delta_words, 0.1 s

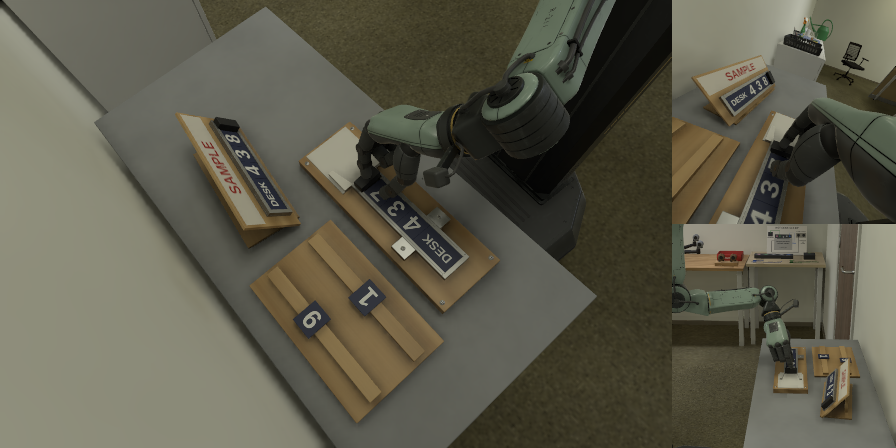R 12 600 317, -28 94 -20, -61 -2 79, 14, tips 20 33 148, 21 79 150, 8 53 89, -13 49 79. Base. Camera 1457, -8 92 37, 100 9 0

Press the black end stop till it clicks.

R down 6 tipaway 0 open 1t500499500i500500500m500500500r500500500 B500500500
